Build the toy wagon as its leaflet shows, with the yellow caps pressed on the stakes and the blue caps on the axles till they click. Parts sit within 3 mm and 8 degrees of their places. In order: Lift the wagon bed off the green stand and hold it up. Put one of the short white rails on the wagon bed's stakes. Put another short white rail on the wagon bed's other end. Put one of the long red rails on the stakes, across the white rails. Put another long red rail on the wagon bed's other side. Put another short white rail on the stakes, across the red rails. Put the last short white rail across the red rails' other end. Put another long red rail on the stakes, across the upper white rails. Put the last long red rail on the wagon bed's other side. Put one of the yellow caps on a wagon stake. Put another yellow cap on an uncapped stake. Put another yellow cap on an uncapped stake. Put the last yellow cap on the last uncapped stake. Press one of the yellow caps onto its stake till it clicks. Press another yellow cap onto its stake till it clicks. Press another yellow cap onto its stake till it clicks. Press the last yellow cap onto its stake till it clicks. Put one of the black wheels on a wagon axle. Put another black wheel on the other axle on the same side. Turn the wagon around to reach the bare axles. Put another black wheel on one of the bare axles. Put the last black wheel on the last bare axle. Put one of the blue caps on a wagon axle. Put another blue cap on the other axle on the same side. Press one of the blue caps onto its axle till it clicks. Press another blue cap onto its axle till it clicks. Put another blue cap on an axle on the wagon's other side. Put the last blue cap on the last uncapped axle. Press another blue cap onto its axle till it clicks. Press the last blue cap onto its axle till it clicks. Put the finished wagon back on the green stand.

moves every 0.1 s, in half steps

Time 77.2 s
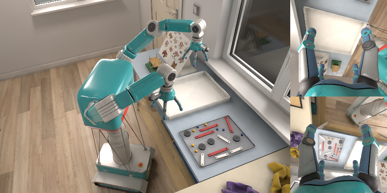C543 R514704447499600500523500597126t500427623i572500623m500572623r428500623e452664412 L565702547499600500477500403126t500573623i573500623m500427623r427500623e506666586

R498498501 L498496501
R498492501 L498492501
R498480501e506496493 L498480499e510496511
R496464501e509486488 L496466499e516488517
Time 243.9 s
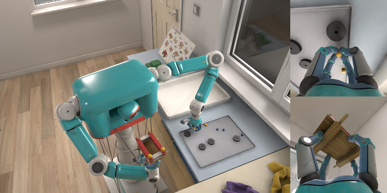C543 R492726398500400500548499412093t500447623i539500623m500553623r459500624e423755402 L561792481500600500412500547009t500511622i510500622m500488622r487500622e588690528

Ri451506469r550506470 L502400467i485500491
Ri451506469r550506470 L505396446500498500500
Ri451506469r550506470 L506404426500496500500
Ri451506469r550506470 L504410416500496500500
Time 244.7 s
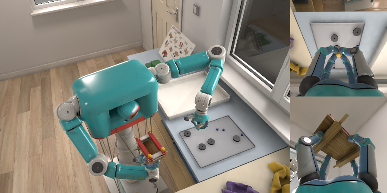C543 R492726398500400500548500412093t500447623i539500623m500553623r459500624e423755402 L559752452500600500410500543009t500511622i510500622m500488622r487500622e588678516

Ri451506469r550506470 L444406441499496498500
Ri451506469r550506470 L434410448499494498500
Ri451506469r550506470 L427412452500494500500
Ri451506469r550506470 L426412451500496500500
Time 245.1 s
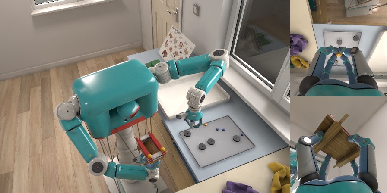C543 R492726398500400500548499412093t500447623i539500623m500553623r459500624e423755402 L546732440501600500408501540009t500511622i510500622m500488622r487500622e588673499

Ri451506469r550506470 L428412449498496501500
Ri451506469r550506470 L426412451498494501500e466456417
Ri451506469r550506470 L422414456500494500500e458450420
Ri451506469r550506470 L417416466500494500500e453452426
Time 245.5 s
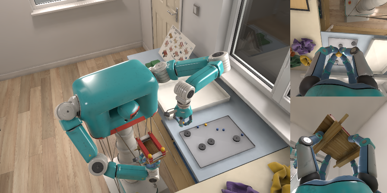C543 R492726398500400500548499412093t500447623i539500623m500553623r459500624e423755402 L530714430501600499407501536009t500511622i510500622m500488622r487500622e581664481

Ri451506469r550506470 L410418476500492500500e446448433
Ri451506469r550506470 L401434474497492499500
Ri451506469r550506470 L394456467497494499500
Ri451506469r550506470 L390478458500494500500
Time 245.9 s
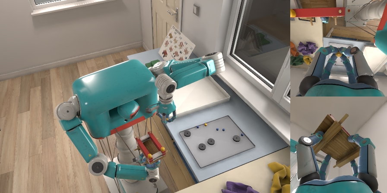C543 R492726398500400500548499412093t500447623i539500623m500553623r459500624e423755402 L509700423502600499405502531009t500511622i510500622m500488622r487500622e567654465

Ri451506469r550506470 L397494453500494500500
Ri451506469r550506470 L423512464e438492447
Ri451506469r550506470 L456526481
Ri451506469r550506470 L481522493
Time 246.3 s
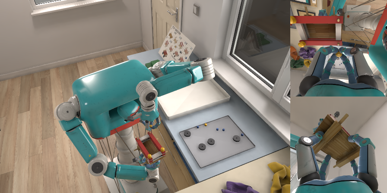C543 R492726398500400500548499412093t500447623i539500623m500553623r459500624e423755402 L492702416502600499404502529009t500511622i510500622m500488622r487500622e554652453

Ri451506469r550506470
Ri451506469r550506470
Ri451506469r550506470
Ri451506469r550506470
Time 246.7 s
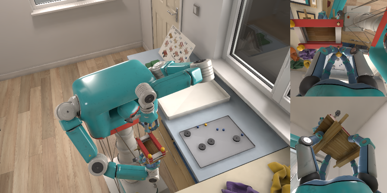C543 R492726398500400500548499412093t500447623i539500623m500553623r459500624e423755402 L491704415502600499404502529009t500511622i510500622m500488622r487500622e553653452

Ri451506469r550506470 Lt500488493i486501492m499516491r517501490
Ri451506469r550506470
Ri451506469r550506470
Ri451506469r550506470
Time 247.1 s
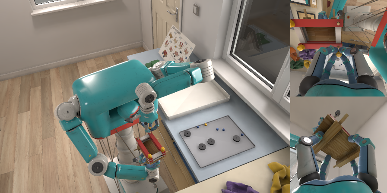C543 R492726398500400500548499412093t500447623i539500623m500553623r459500624e423755402 L491704415502600499404502529009t500511622i510500622m500488622r487500622e553653452

Ri451506469r550506470
Ri451506469r550506470
Ri451506469r550506470
Ri451506469r550506470 Li485501492m499516491r517501490
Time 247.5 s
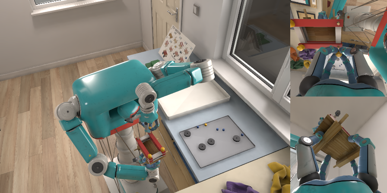C543 R492726398500400500548499412093t500447623i539500623m500553623r459500624e423755402 L492704415502600499404502529009t500511622i510500622m500488622r487500622e553653452

Ri451506469r550506470 L498504501i485501492m499516491r517501490
Ri451506469r550506470 L497510499499500503500i485501491m499516491r517501490
Ri451506469r550506470 L499514498i485501491m499516491r517501490
Ri451506469r550506470 L500516500500500500500i485501491m499516491r517501490
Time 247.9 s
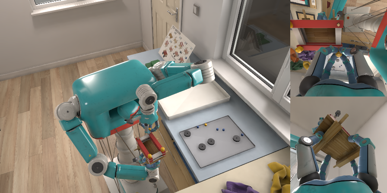C543 R492726398500400500548499412093t500447623i539500623m500553623r459500624e423755402 L491706415500600499404501529009t500511622i510500622m500488622r487500622e554654452

Ri451506469r550506470 L498518501i485501491m499516491r517501490
Ri451506469r550506470 L497516502i485501491m499516491r517501490
Ri451506469m499446479r550506470 L499508503i485501491m499516491r517501490
Ri451506469m499446479r550506470 Li485501492m499516491r516501491
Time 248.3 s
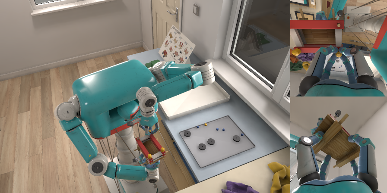C543 R492726398500400501548499412093t500447623i539500623m500553623r459500624e423755402 L491709415501600499404501529009t500511622i510500622m500488622r487500622e554656451

Ri451506469r550506470 Li485501491m499516491r516501491
Ri451506469r550506470 Li485501491m499516491r516501491
Ri451506469r550506470 Lt500492496i491501495m499510495r510501495
Ri451506469r550506470 L498500501t500499499i498500499m500502499r502500499
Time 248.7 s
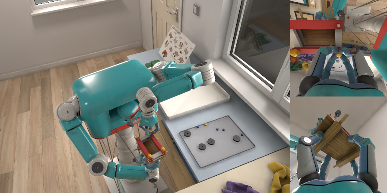C543 R492726398500400500548499412093t500447623i539500623m500553623r459500624e423755402 L491710415501600499404501529010t500511622i511500622m500488622r487500622e554656451

Ri451506469r550506470 Lt500501500i501500500m500499500r499500500
Ri451506469r550506470 L498498501t500503500i502500500m500498500r498500500
Ri451506469r550506470 L499486503t500503500i503500500m500497500r497500500
Ri451506469r550506470 L502462503t500506500i506500500m500495500r495500500
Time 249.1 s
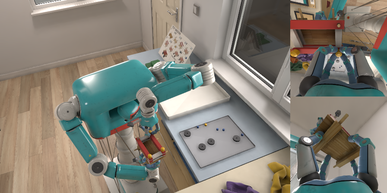C543 R492726398500400500548499412093t500447623i539500623m500553623r459500624e423755402 L491709415501600499404501529015t500513623i513500622m500485622r485500622e554656451

Ri451506469r550506470 L519446511500494500500t500506500i507500500m500494500r494500500
Ri451506469r550506470 L558454526500482500500i506500501m500496501r497500501
Ri451506469r550506470 L593472539500474500500r498500501
Ri451506469r550506470 L613494543500468500500t500501501e576504586
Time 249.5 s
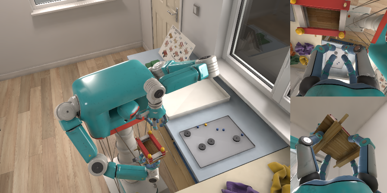C543 R492726398500400500548499412093t500447623i539500623m500553623r459500624e423755402 L503700419501600499402501518026t500519623i519500623m500480623r480500623e562653460

Ri451506469r550506470 L615512539500464500500e574514590
Ri451506469r550506470 L613530533500462500500e566526585
Ri451506469r550506470 L611544527500460500500e559532581
Ri451506469r550506470 L609556526500460500500e550536579
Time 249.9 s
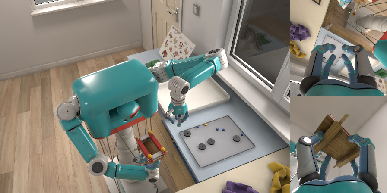C543 R492726398500400500548499412093t500447623i539500623m500553623r459500624e423755402 L528707426501600499401500489027t500520623i520500623m500480623r480500623e577658479

Ri451506469r550506470 L604560530500464500500e540536579
Ri451506469r550506470 L600562539502466499500
Ri451506469r550506470 L596560547500468500500
Ri451506469r550506470 L590562553500468500500
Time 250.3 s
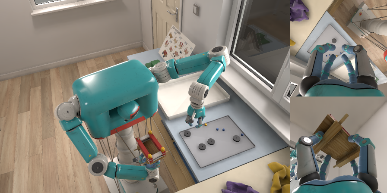C543 R492726398500400500548500412093t500447623i539500623m500553623r459500624e423755402 L550721434500600499407500464027t500520623i520500623m500480623r480500623e585666498

Ri451506469r550506470 L588564559500470500500
Ri451506469r550506470 L580566567500472500500
Ri451506469r550506470 L575566573500472500500
Ri451506469r550506470 L568568577502472499500
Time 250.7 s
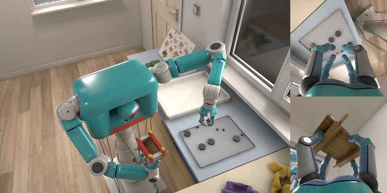C543 R492726398500400500548499412093t500447623i539500623m500553623r459500624e423755402 L568735448500600500417499444027t500520624i520500623m500480623r480500623e587672517

Ri451506469r550506470 L560570583501474497500
Ri451506469r550506470 L549574585499474498500
Ri451506469r550506470 L542576588500472500500
Ri451506469r550506470 L531578590500472500500
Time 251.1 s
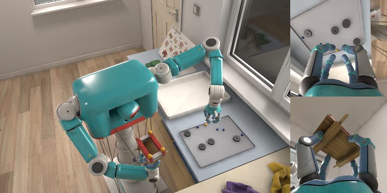C543 R492726398500400501548499412093t500447623i539500623m500553623r459500624e423755402 L579752466500600500430500428027t500520624i520500623m500480623r480500623e583673534

Ri451506469r550506470 L519580590500474500500
Ri451506469r550506470 L509584590500474500500
Ri451506469r550506470 L503586584500474500500
Ri451506469r550506470 L502590575500478500500
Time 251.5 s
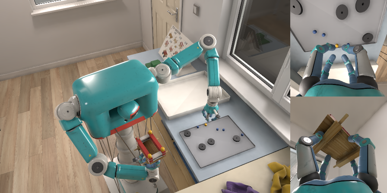C543 R492725398500400501548499412093t500447623i539500623m500553623r459500624e423755402 L582771484500600500446500416027t500520624i520500623m500480623r480500623e579673542

Ri451506469r550506470 L501586559500482500500
Ri451506469r550506470 L498570533
Ri451506469r550506470 L498548511
Ri451506469r550506470 L499522503
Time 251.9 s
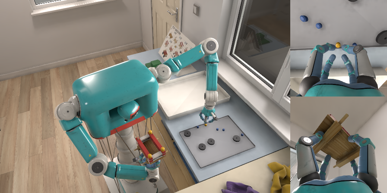C543 R492726398500400500548499412093t500447623i539500623m500553623r459500624e423755402 L582787492500600500453500412027t500520623i520500623m500480623r480500623e581677540

Ri451506469r550506470
Ri451506469r550506470
Ri451506469r550506470
Ri451506469r550506470
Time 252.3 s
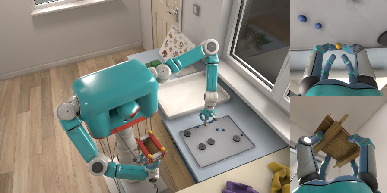C543 R492726398500400500548499412093t500447623i539500623m500553623r459500624e423755402 L582787493500600500453500412027t500520623i520500623m500480623r480500623e582678539

Ri451506469r550506470
Ri451506469r550506470
Ri451506469r550506470 L500498500
Ri451506469r550506470
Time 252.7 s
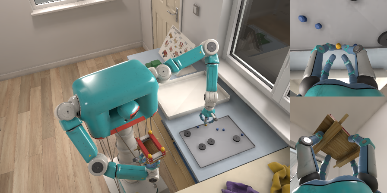C543 R492726398500400500548499412093t500447623i539500623m500553623r459500624e423755402 L583787492500600500453500412027t500520623i520500623m500480623r480500623e582678539

Ri451506469r550506470
Ri451506469r550506470 L500496500
Ri451506469r550506470 L500498500t500497500i498500500m500503500r502500500
Ri451506469r550506470 L499506503t500494500i490500500m500506500r511500500
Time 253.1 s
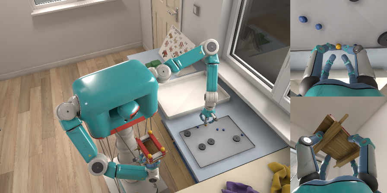C543 R492726398500400500548499412093t500447623i539500623m500553623r459500624e423755402 L583787492500600500453500412024t500518624i519500623m500481624r481500623e582678539

Ri451506469r550506470 L497518507i492500500
Ri451506469r550506470 L499520506t500494500i494500500m500506500r506500500
Ri451506469r550506470 L499518503t500495500i496500500m500506500r504500500
Ri451506469r550506470 L499514503t500497498i495500498m500505498r505500498
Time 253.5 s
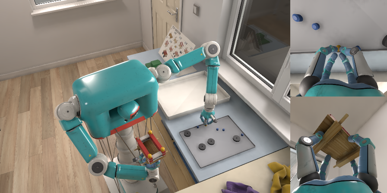C543 R492726398500400500548499412093t500447623i539500623m500553623r459500624e423755402 L582792493500600500453500412010t500511624i512500624m500488624r489500624e583680537

Ri451506469r550506470 L499512503t500498500i498500500m500503500r502500500e507502488
Ri451506469r550506470 Lt500499500i499500500m500502500
Ri451506469r550506470
Ri451506469r550506470
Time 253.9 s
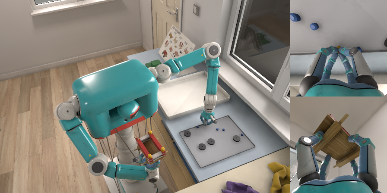C543 R492726398500400500548499412093t500447623i539500623m500553623r459500624e423755402 L582793493500600500453500412007t500510623i510500623m500490624r490500623e584681536

Ri451506469r550506470
Ri451506469r550506470
Ri451506469r550506470 L500500500
Ri451506469r550506470
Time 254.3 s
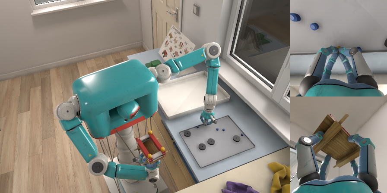C543 R492726398500400500548499412093t500447623i539500623m500553623r459500624e423755402 L583794493500600500453500412006t500510623i510500623m500490623r490500623e584681536

Ri451506469r550506470 L498500501
Ri451506469r550506470
Ri451506469r550506470 L499500496
Ri451506469r550506470 L502500489
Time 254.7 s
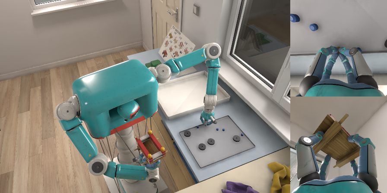C543 R492726398500400500548499412093t500447623i539500623m500553623r459500624e423755402 L583794492500600500453500412006t500510623i510500623m500490623r490500623e584681535

Ri451506469r550506470 L504500485
Ri451506469r550506470 L504500485
Ri451506469r550506470 L503498491
Ri451506469r550506470
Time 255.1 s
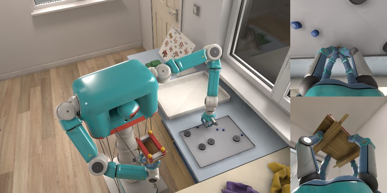C543 R492726398500400500548499412093t500447623i539500623m500553623r459500624e423755402 L583794490500600500453500412006t500510623i510500623m500490623r490500623e585682533

Ri451506469r550506470
Ri451506469r550506470
Ri451506469r550506470 Lt500502500i502500500m500498500r498500500
Ri451506469r550506470 L499484503500496500500t500510500i510500500m500490500r490500500
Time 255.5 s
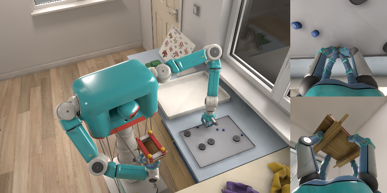C543 R492726398500400500548499412093t500447623i539500623m500553623r459500624e423755402 L583794490500600500453500412008t500511623i511500623m500490623r490500623e585682533

Ri451506469r550506470 L499468503500490500500
Ri451506469r550506470 L500466500500480500500
Ri451506469r550506470 L500476500500470500500m500496500
Ri451506469r550506470 L498484501500470500500
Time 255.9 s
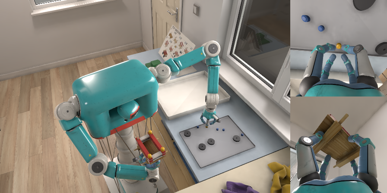C543 R492726398500400500548499412093t500447623i539500623m500553623r459500624e423755402 L584788490500600500469500405026t500520623i519500623m500481623r481500623e583679536

Ri451506469r550506470 L499488503500476500500
Ri451506469r550506470 L499490503500486500500
Ri451506469r550506470
Ri451506469r550506470
